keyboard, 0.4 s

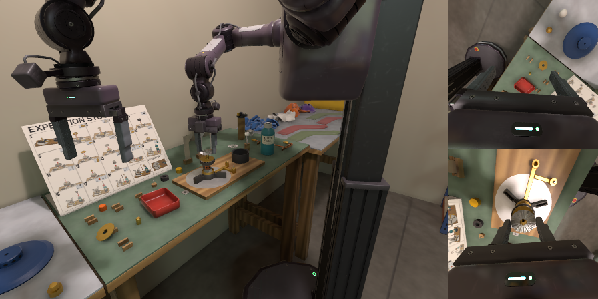R -77 305 789, 0 100 0, 93 0 -37, 50. L -241 153 395, 0 100 0, -98 0 20, 110. Base. Camera 434, -1 36 93, 100 4 0

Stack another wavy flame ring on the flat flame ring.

R> f21 w1 x10
